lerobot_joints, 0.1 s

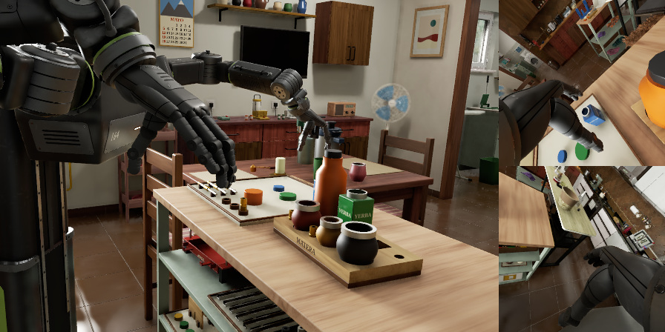R joints 71 115 -57 133 87 -64 36, 355 -423 313, 2 1 -100, 98 -18 1, 81, tips 13 -17 100, 18 95 101, 3 95 102, -10 96 99, -24 93 82. L joints 111 73 -116 109 58 -69 76, 529 398 213, 0 -1 -100, -84 -54 0, 81, tips 12 8 104, 20 -87 105, 6 -87 106, -8 -34 55, -18 -33 50. Torso joints 798. Base. Camera 479 -873 426, -11 97 -21, 99 12 4
{"right_j1.pos": 71.4, "right_j2.pos": 115.0, "right_j3.pos": -56.6, "right_j4.pos": 133.0, "right_j5.pos": 86.6, "right_j6.pos": -64.1, "right_j7.pos": 35.6, "right_grip.pos": 100, "right_thumb_x.pos": 12.6, "right_thumb_y.pos": -16.7, "right_thumb_z.pos": 99.6, "right_index_x.pos": 18.1, "right_index_y.pos": 94.8, "right_index_z.pos": 101.1, "right_middle_x.pos": 3.1, "right_middle_y.pos": 95.4, "right_middle_z.pos": 101.9, "right_ring_x.pos": -10.0, "right_ring_y.pos": 96.3, "right_ring_z.pos": 99.0, "right_little_x.pos": -23.9, "right_little_y.pos": 92.9, "right_little_z.pos": 82.3, "left_j1.pos": 111.0, "left_j2.pos": 73.0, "left_j3.pos": -116.1, "left_j4.pos": 108.5, "left_j5.pos": 58.3, "left_j6.pos": -69.2, "left_j7.pos": 75.5, "left_grip.pos": 100, "left_thumb_x.pos": 12.4, "left_thumb_y.pos": 8.2, "left_thumb_z.pos": 103.9, "left_index_x.pos": 19.9, "left_index_y.pos": -87.1, "left_index_z.pos": 105.0, "left_middle_x.pos": 5.6, "left_middle_y.pos": -87.5, "left_middle_z.pos": 105.5, "left_ring_x.pos": -8.5, "left_ring_y.pos": -34.0, "left_ring_z.pos": 55.1, "left_little_x.pos": -18.2, "left_little_y.pos": -32.9, "left_little_z.pos": 49.9, "t1.pos": 797.7, "forward.pos": 0.0, "left.pos": 0.0, "turn_left.pos": 0.0}

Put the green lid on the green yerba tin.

{"right_j1.pos": 71.4, "right_j2.pos": 114.9, "right_j3.pos": -56.6, "right_j4.pos": 133.0, "right_j5.pos": 86.5, "right_j6.pos": -64.1, "right_j7.pos": 35.6, "right_grip.pos": 100, "right_thumb_x.pos": 12.5, "right_thumb_y.pos": -16.9, "right_thumb_z.pos": 99.5, "right_index_x.pos": 17.9, "right_index_y.pos": 95.2, "right_index_z.pos": 100.4, "right_middle_x.pos": 3.2, "right_middle_y.pos": 96.2, "right_middle_z.pos": 102.0, "right_ring_x.pos": -9.9, "right_ring_y.pos": 95.4, "right_ring_z.pos": 98.9, "right_little_x.pos": -23.9, "right_little_y.pos": 93.0, "right_little_z.pos": 82.4, "left_j1.pos": 108.2, "left_j2.pos": 81.9, "left_j3.pos": -117.4, "left_j4.pos": 108.4, "left_j5.pos": 53.2, "left_j6.pos": -67.2, "left_j7.pos": 76.0, "left_grip.pos": 100, "left_thumb_x.pos": 12.6, "left_thumb_y.pos": 7.4, "left_thumb_z.pos": 104.3, "left_index_x.pos": 20.4, "left_index_y.pos": -87.0, "left_index_z.pos": 104.8, "left_middle_x.pos": 5.5, "left_middle_y.pos": -87.7, "left_middle_z.pos": 105.5, "left_ring_x.pos": -8.5, "left_ring_y.pos": -34.0, "left_ring_z.pos": 55.2, "left_little_x.pos": -18.0, "left_little_y.pos": -32.9, "left_little_z.pos": 50.0, "t1.pos": 797.7, "forward.pos": 0.0, "left.pos": 0.0, "turn_left.pos": 0.0}
